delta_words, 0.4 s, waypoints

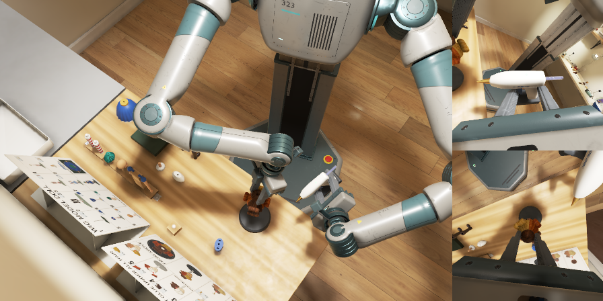R 56 1238 506, -19 98 -8, 38 0 -92, 37. L 259 1216 542, -1 49 87, 59 -70 40, 47. Base. Camera 1423, -3 88 47, 100 3 0

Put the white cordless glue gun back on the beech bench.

R down 1 tipaway 0 close 6 L right 0 tipaway 0 close 1 B500500500
